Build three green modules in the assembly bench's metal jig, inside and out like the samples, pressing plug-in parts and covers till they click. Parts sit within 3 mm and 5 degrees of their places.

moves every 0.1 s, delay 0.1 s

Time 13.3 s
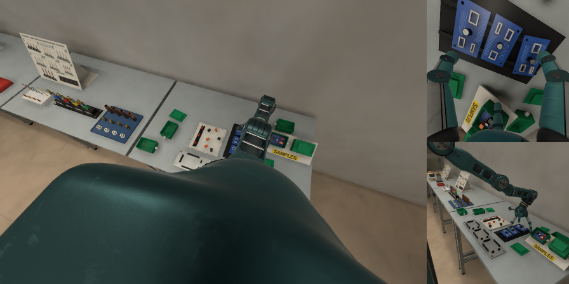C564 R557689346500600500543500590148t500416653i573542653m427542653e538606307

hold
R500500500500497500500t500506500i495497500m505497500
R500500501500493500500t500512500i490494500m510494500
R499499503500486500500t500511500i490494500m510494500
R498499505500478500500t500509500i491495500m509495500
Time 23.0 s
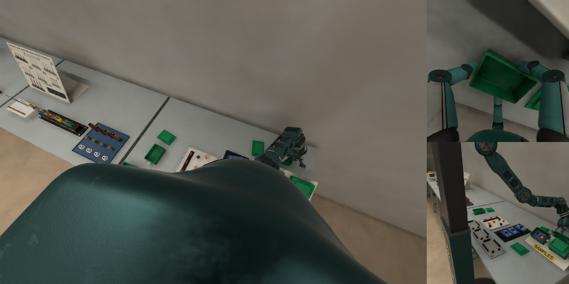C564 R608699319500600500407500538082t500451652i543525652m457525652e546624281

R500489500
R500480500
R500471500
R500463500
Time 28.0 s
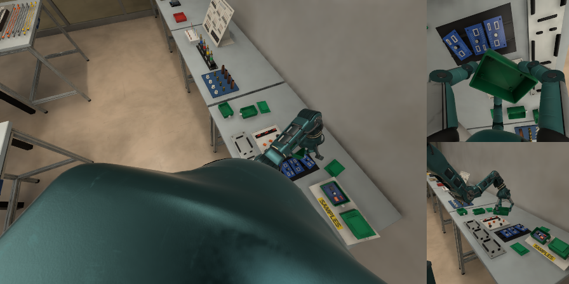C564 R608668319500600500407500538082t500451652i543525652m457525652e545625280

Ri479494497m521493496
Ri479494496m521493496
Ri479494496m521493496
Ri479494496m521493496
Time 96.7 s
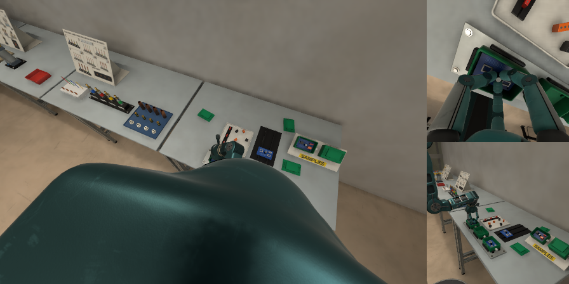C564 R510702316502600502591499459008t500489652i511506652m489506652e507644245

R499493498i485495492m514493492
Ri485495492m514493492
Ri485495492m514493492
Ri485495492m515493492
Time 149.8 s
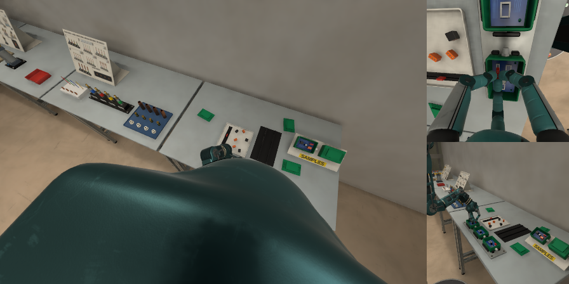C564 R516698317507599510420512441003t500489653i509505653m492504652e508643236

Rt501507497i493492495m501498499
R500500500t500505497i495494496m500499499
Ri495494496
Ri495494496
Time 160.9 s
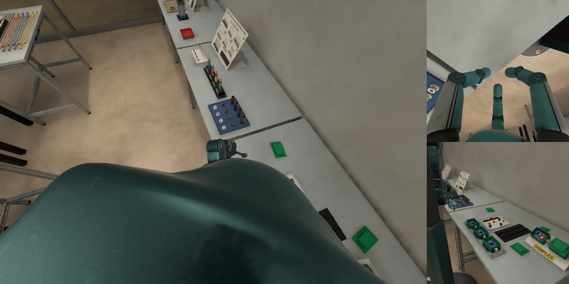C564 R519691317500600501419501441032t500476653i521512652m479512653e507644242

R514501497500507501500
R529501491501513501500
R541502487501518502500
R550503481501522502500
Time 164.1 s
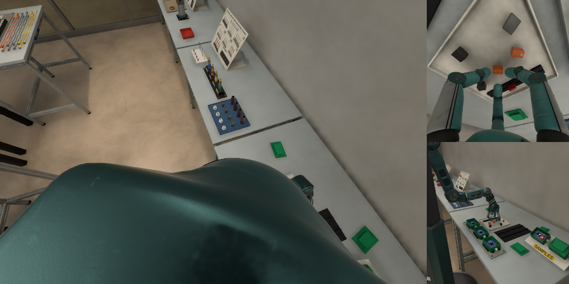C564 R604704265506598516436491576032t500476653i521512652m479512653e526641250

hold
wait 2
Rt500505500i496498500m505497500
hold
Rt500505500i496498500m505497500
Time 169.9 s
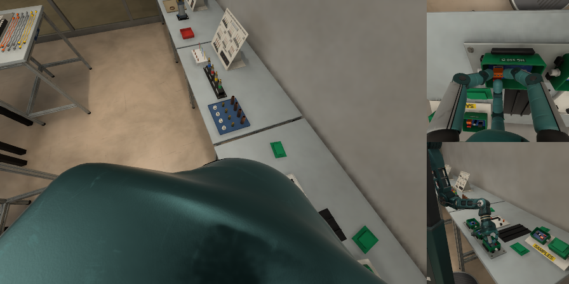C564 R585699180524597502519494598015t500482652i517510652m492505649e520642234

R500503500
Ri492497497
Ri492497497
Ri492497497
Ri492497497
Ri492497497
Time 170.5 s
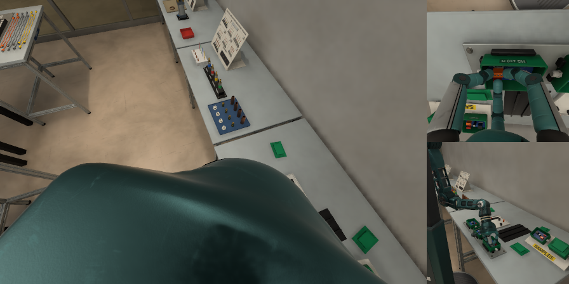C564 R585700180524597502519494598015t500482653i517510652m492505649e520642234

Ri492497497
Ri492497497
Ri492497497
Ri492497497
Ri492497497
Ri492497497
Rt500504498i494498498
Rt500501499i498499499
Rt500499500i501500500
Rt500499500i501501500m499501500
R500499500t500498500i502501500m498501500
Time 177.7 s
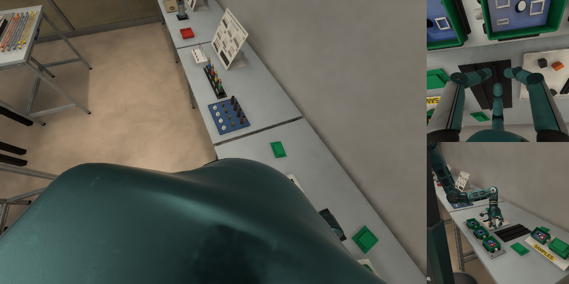C564 R600694223514599502531494595027t500478653i519511653m481511652e532640242

R520505554501504496500
R520505554501504495500
R519505554502504495500
R519504554502504495500
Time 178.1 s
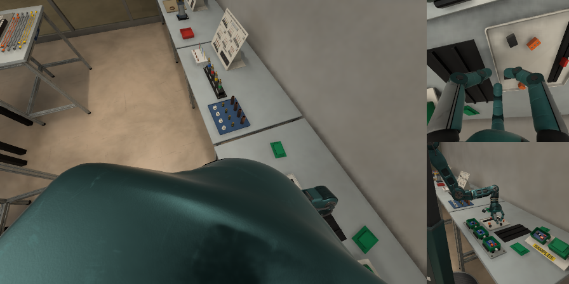C564 R608697245520598502537491592027t500478653i519511653m481511652e538638249

R518504552501504495500
R517504548501504495500
R513503536501503497500
R508501522501502498500
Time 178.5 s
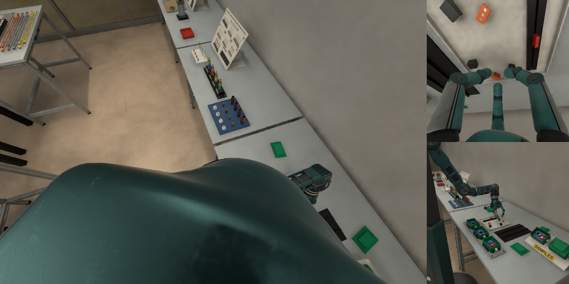C564 R616698267527596501542487590027t500478653i519511653m481511652e546633258

R504500509
R501500503
hold
hold
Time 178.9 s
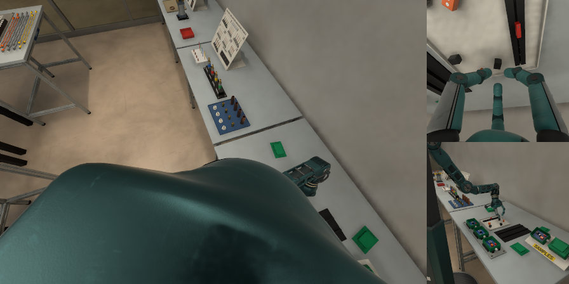C564 R618699273529596501543486589027t500478653i519511653m481511652e549630262

hold
hold
hold
R500502499500504500500
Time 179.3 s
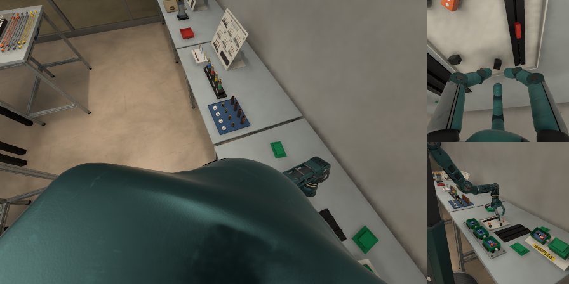C564 R618699273529596501543485589027t500478653i519511653m481511652e549630262

R500506499500508500500
R500512500500510500500
R500515500500509500500
R499513500
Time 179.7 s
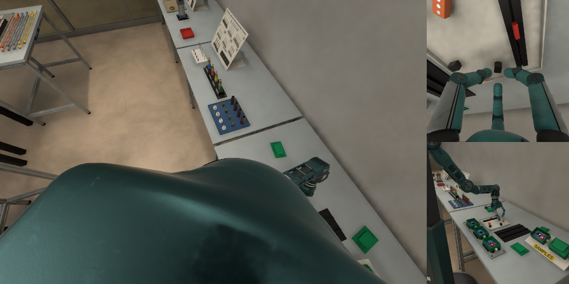C564 R618702273529596498553485584027t500478653i519511653m481511652e552629263

R500508500500502500500
hold
R500501500
hold
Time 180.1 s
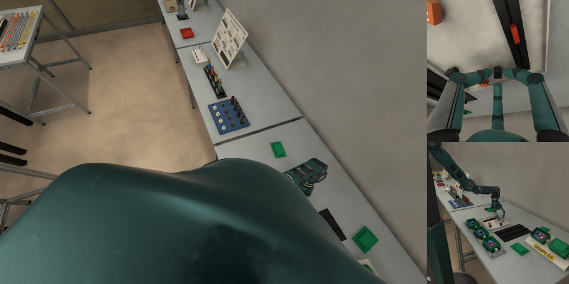C564 R618705273529596497555485582027t500478653i519511653m481511652e554627264

hold
Rt500503500i497498500m502499500
Rt500506500i495497500m504498500
hold
Rt500505500i496497500m504497500
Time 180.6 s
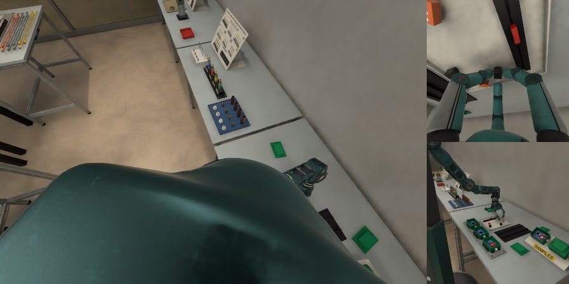C564 R618705273529596497555485582021t500482653i516509653m483510653e554627264

Rt500502499i497498498m502499499
Rt500505497i493496496m505497497
Rt500505497i492496496m505497497
Rt500506497m505497497
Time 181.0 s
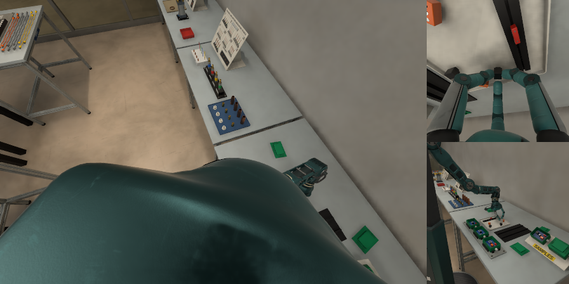C564 R618705273529596497555485582015t500484652i514508652m487507651e554627264

Ri493496497m503498499
hold
hold
hold
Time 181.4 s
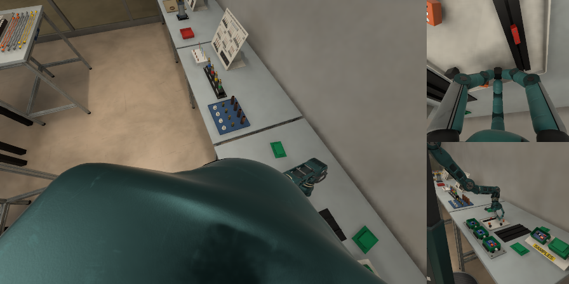C564 R618705273529596497555485582012t500484652i514508652m491505650e554627264

hold
R500498500
R500496500
R499491500
R499487500
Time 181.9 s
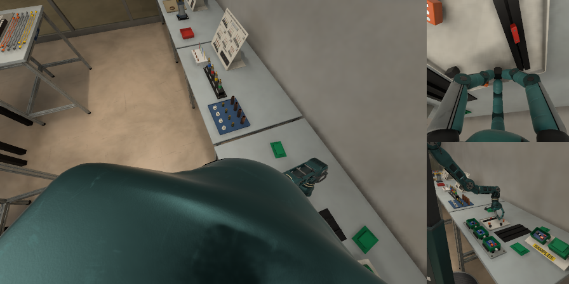C564 R618705273529596497555485582012t500484652i514508652m491505650e553627264

R500487500
R500490500
R500495500
hold
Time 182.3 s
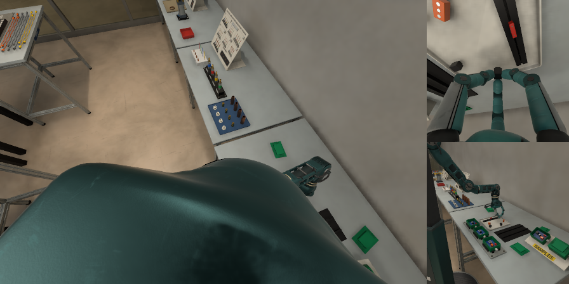C564 R618700273529596497555485582012t500484652i514508652m491505650e552628263

hold
R500497499500501498500
R499495498502503496500
R496493495504507490500
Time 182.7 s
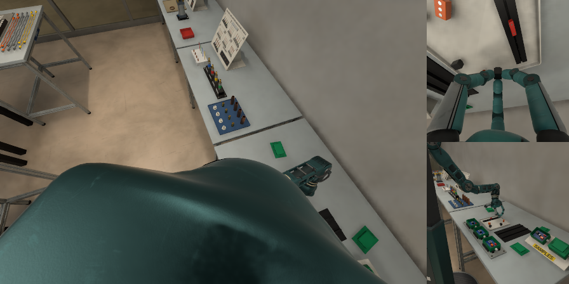C564 R618699273531595497556484581012t500484652i514508652m491505650e551629263

R495492491507512484500
R492492488508518482500t500505498i493495497m502499499
R491493485509523484500
R491495483509527488500
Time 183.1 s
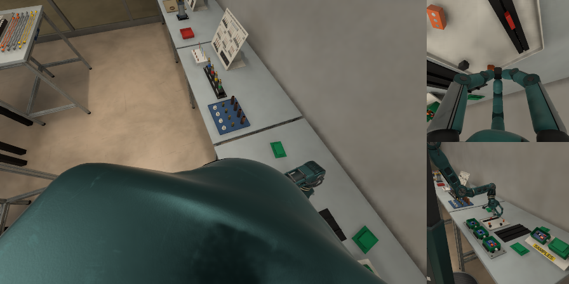C564 R616695269550587498566464566012t500484652i514508653m491505650e540636257

R492496481510529491500
R492497480510530493500
R491497480510530495500
R491497480510530496500
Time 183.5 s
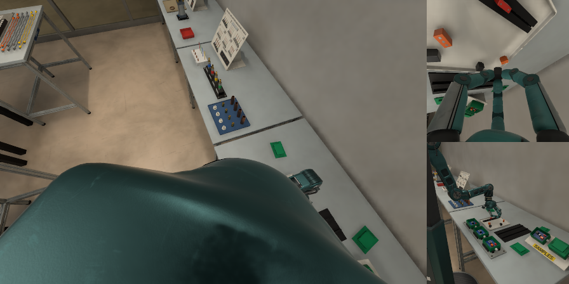C564 R613693260557581487580448529012t500484652i514508653m491505649e532640252

R491496480510531497500
R491497479510531498500
R492497480510530499500i494495496
R492497479510530500500i494495496
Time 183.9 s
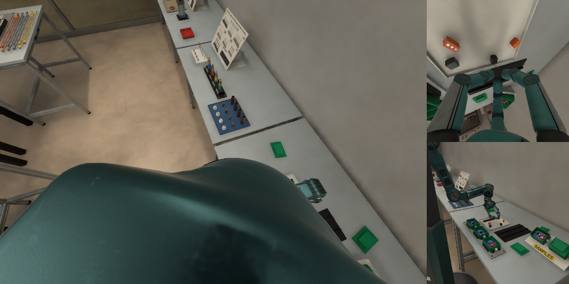C564 R609692251552582474581444484012t500484652i514508653m491505649e529641249

R492498479509530500500t500505498i494495496
R492498479509530500500i494495497
R492498479509531500500i494495497
R492497479510531500500i494495497
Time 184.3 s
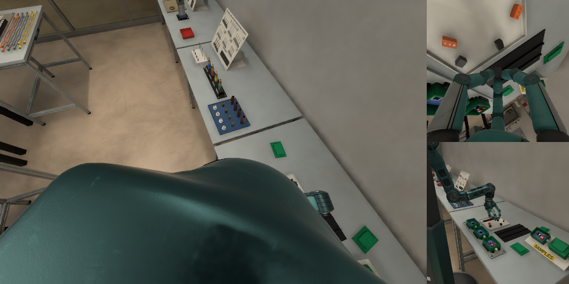C564 R605691243538586466565449444012t500484652i514508652m491505649e529641246

R492497479510530500500i494494497
R492498479509530501500i494494497
R492499479509531502500i494494497m501499499
R493499479509531504500i494494497m501499499
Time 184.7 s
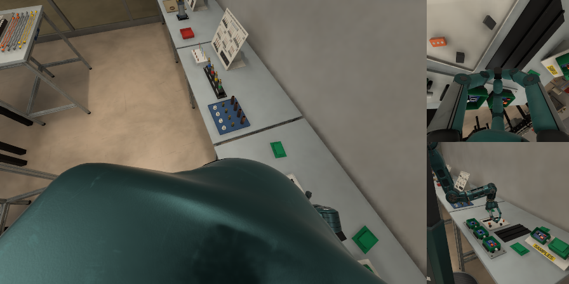C564 R601690234521591465533459415012t500484652i514508653m492505649e529641243

R493499478509530505500i494494497
R493500479509529507500i495494497m500499500
R493501479510529508500i495494497m499499500
R493501479510530509500i495494496m499499500
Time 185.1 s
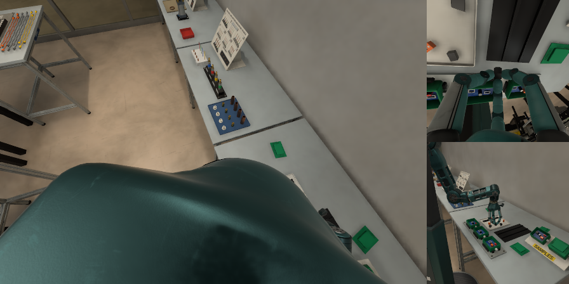C564 R597690225499596473496473404011t500484652i514508653m492505649e532640238

R493501479509530510500i494494496m499499500
R493502480508529510500i495494496m499499500
R493502479507529509500i495494497m499499500
R492502479505530507500i495494497m499499500
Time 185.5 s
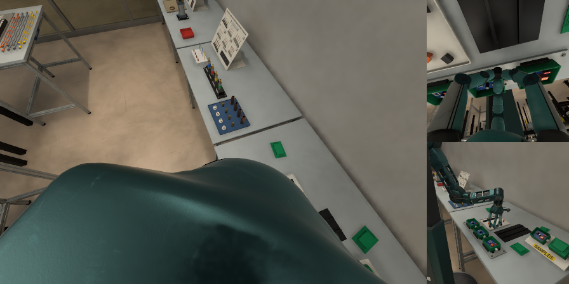C564 R594691217477597491458482411011t500484652i514508652m492505648e538637232

R491501478504531505500i495494497m499499500
R490501479502532503500i495493497m499499501
R491500478501532501500i495493497m499499501
R490500478500532501500i495493497m499499501
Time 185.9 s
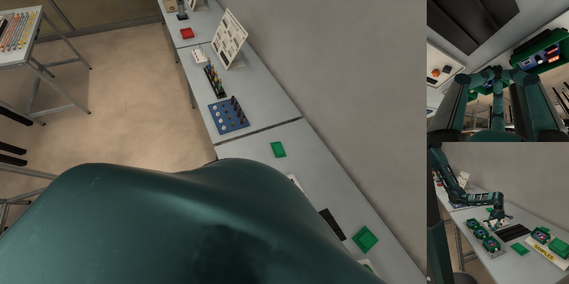C564 R590692209471595509424482438011t500484652i514508652m492505649e537636226

R490500478500532501500t500506498i495493497m499499500
R490500478499532500500i495493497m499499500
R490501479499532500500i495493497m499499500
R490502480499530500500t500505498i494493497m499499500
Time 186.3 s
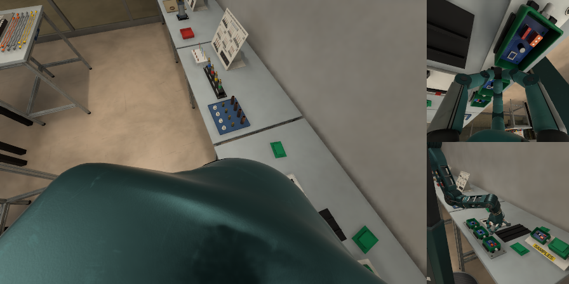C564 R586692200478595522404482479011t500484653i514508653m492505649e531638224

R492504482500527500500i494493497m499499500
R494510487500520500500i495493497m499499500
R496514492499512500500i494494496
R498514497499505500500i494494496
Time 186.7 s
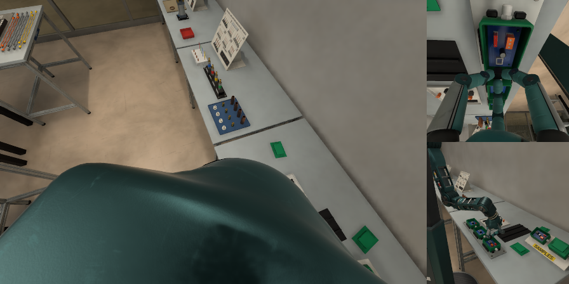C564 R584695193486595528403482513012t500484653i514508653m491505649e527639225

R499510499i494494496
R500505500500500500500i494493497m499501501
Ri494493497
Ri495493497
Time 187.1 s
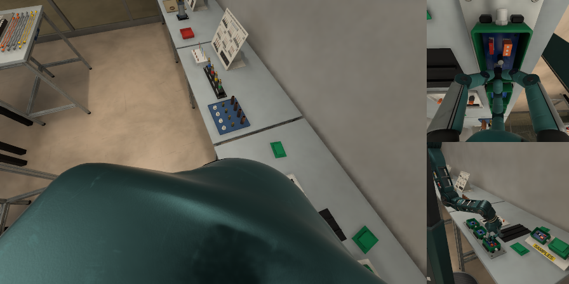C564 R583698193487595528403482516012t500484653i514508653m491505649e526640225

R500500500i494494496m501500500
Ri494494496
Ri494494496
Ri495493496m499500500
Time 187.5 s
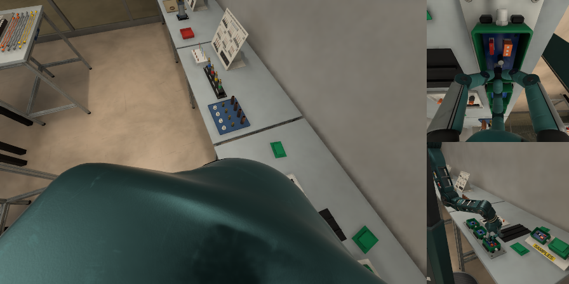C564 R583698193487595528403482516012t500484653i514508653m491505650e526640225

Ri495493496
Ri495493496
Ri495493497
Ri494494497m501499500
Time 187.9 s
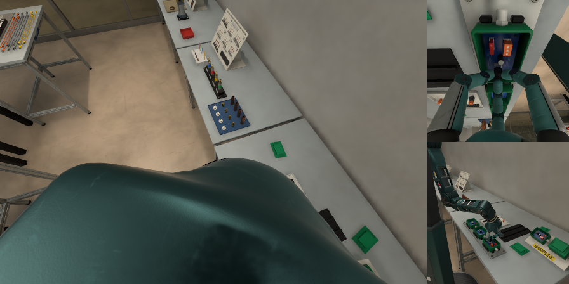C564 R583698193487595528403482516012t500484653i514508652m490505650e526640225

Ri494494497
R500502500i494494497
R499503500501500501500i494493497m499500500
R499504501i494493497
